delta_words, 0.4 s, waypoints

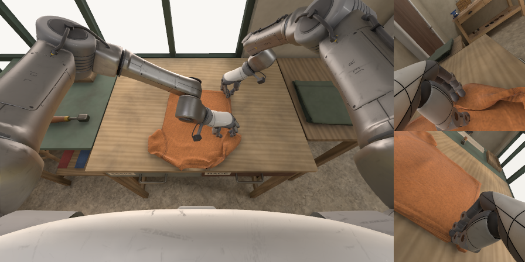R 155 626 585, 0 100 0, -100 0 8, 0, tips 18 45 134, 26 52 135, 5 51 135, -12 51 132. L 121 613 349, 21 98 3, -96 21 -17, 30, tips 15 -28 134, 25 -74 135, 6 -74 135, -12 -74 131. Base. Head 0 59. Camera 1447, 0 86 51, 100 0 0

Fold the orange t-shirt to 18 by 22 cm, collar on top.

R down 1 tipaway 0t503527487i494484493m500493496r500500500 L left 1 down 11 near 1 tipaway 0 close 1t500500500 B500500500 E500498
